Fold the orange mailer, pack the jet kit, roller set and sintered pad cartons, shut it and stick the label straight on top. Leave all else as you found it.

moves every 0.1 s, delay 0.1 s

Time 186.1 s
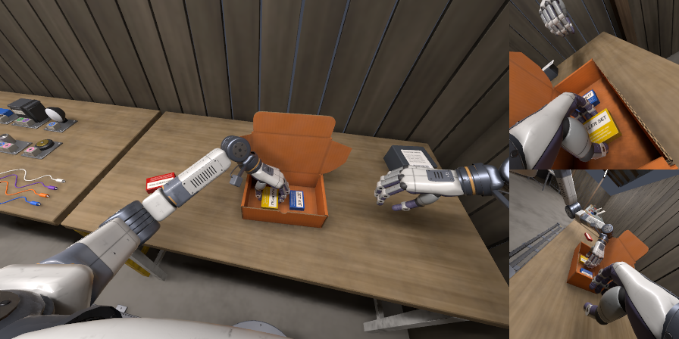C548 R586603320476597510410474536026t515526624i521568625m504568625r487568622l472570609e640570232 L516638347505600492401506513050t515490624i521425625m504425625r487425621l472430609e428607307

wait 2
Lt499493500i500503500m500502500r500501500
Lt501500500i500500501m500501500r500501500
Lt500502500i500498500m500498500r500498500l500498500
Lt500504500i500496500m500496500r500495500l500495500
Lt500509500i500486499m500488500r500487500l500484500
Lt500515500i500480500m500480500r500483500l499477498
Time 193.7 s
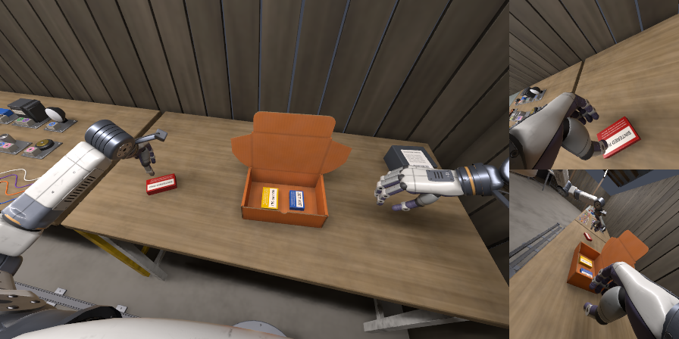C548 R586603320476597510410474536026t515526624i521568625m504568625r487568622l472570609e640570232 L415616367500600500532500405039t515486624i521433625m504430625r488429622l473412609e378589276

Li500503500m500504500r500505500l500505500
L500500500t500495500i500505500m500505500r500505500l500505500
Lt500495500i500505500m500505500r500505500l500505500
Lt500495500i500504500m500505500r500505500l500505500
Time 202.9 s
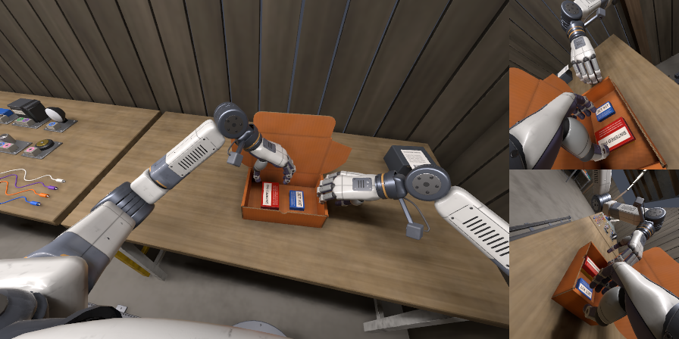C548 R555621332484593532403479513031t515524624i521569625m504570625r487571622l472572609e629590248 L514607346503600502400503499066t515494625i521413626m504413625r488413621l472411609e425597314

R499526505 L497474498502483497500
R501513502501500500500 L496474498503483497500
L495475499503483497500
R500500500 L495474499502482496500
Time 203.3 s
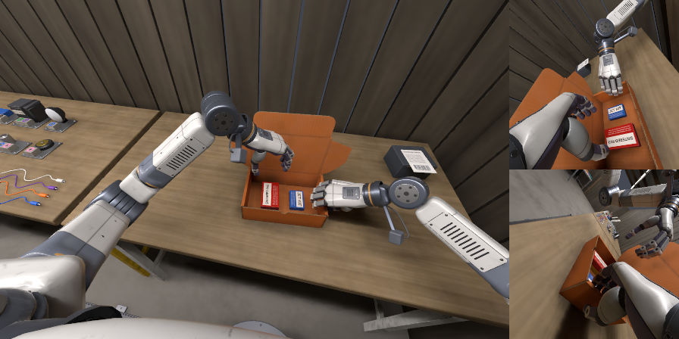C548 R555629334484593533403479512031t515524624i521569625m504570625r487571622l472572609e627593248 L513596346506600508404508473065t515493625i521413626m504413625r488413621l472411609e422595314

L495474499502482496500
L495474499503483497500
L495474499503483497500
L495475499502483497500
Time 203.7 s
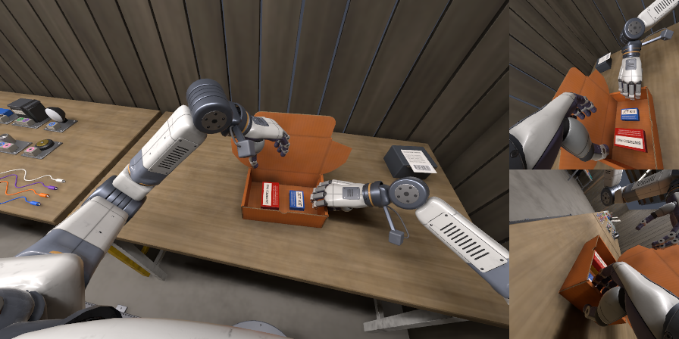C548 R555629334484593533403479512031t515524624i521569625m504570625r487571622l472572609e627593248 L510584345509599514415515449065t515493625i521413626m504413625r488413621l472411609e423592316

L495475499502483497500
L496475500503483497500
L498475502503483497500
L500475505503483497500
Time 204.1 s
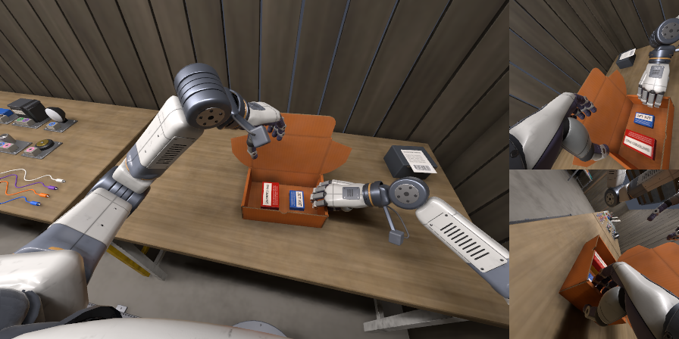C548 R555629334484593533403479512031t515524624i521569625m504570625r487571622l472572609e627593248 L509573346510597520432521430065t515493625i521413626m504413625r488413621l472411609e427587320

L502476508502483497500e514479514
Re502497502 L504478512502483497500e509474514
L506480515503483497500e509471513
L507483517503483497500e508471512
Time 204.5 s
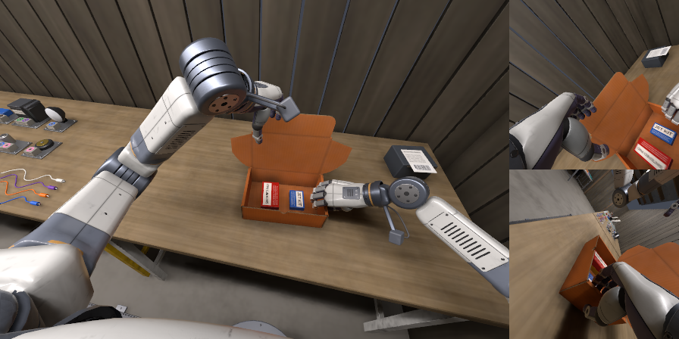C548 R555628334484593533403479512031t515524624i521569625m504570625r487571622l472572609e627593248 L510564350509596525451526417065t515493625i521413626m504413625r488413621l472411609e431580325

L508485518503483497500e513477510
L509487520503483497500
L509491523503483497500
L508501527502485497500
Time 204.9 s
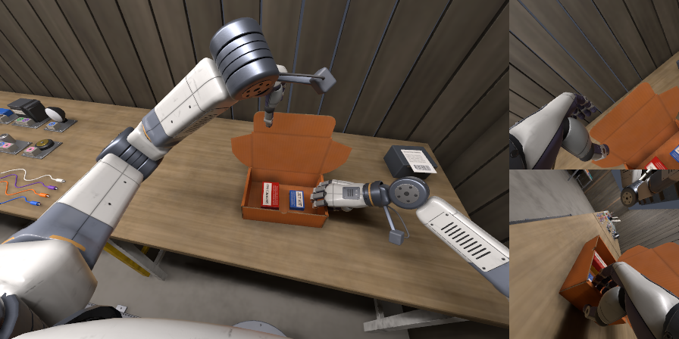C548 R555628334484593533403479512031t515524624i521569625m504570625r487571622l472572609e628592248 L514557360506595532478532408065t515493625i521413625m504413625r488413621l472411609e439569329

L506509528502489498500
L503508519501494499500
hold
L500500500
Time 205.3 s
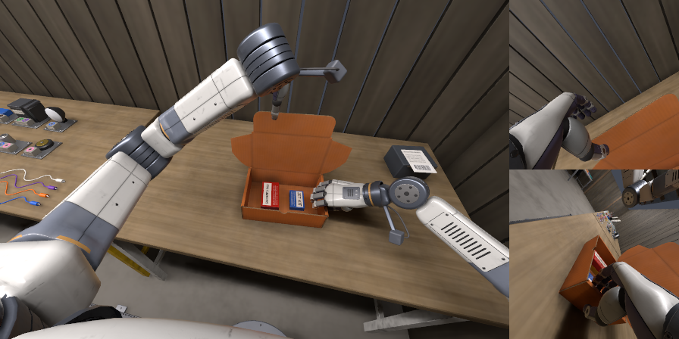C548 R555628334484593533403479512031t515524624i521569625m504570625r487571622l472572609e628592248 L515560368504594533489533406065t515493625i521413625m504413625r488413621l472411609e442569329

hold
Rt500505500i500496500m500496500r500494500l500495500 L500502500t500496500i500505500m500505500r500505500l500503500
L500507501
Rt500505500m500496500r500494500l500495500 L500513503m500505500r500505500l500503500
